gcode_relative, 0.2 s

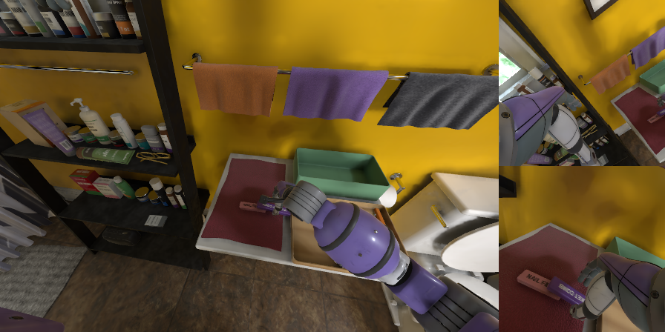R 496 -26 43, 1 17 -98, 100 -4 0, 44, tips 15 17 125, 23 76 125, 7 77 125, -10 40 66. L 390 322 538, 0 0 -100, -100 0 0, 96, tips 15 12 123, 21 -106 124, 4 -106 125, -13 -107 122. Base. Head 9 45. Camera 174 13 534, 70 11 -70, 16 -99 0

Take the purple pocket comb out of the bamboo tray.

T1 G91 G1 X-0.5 Y1.0 Z-7.5
